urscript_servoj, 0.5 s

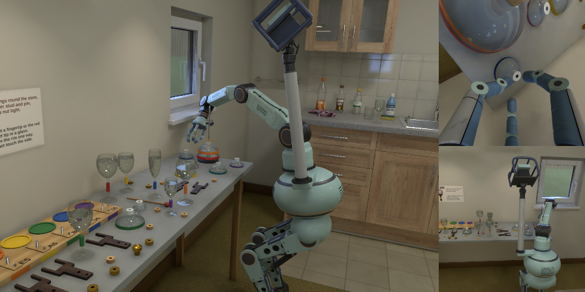R joints 28 48 55 38 83 -79, 577 -166 100, 7 57 -82, 75 51 42, 37, tips 0 -8 147, 25 14 147, -37 21 147. Torso joints 154. Base. Camera -323 1780 611, 34 -91 -24, -93 -36 4
servoj([0.4939, 0.8376, 0.9590, 0.6603, 1.4541, -1.3715])
rq_move(188)
set_thumb([0.000, -0.008, 0.147])
set_index([0.025, 0.014, 0.147])
set_middle([-0.037, 0.021, 0.147])
set_torso([0.154])
set_base([0.000, 0.000, 0.0000])

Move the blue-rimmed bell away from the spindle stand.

servoj([0.4651, 0.8738, 0.9060, 0.6578, 1.4439, -1.3465])
set_middle([-0.037, 0.022, 0.147])
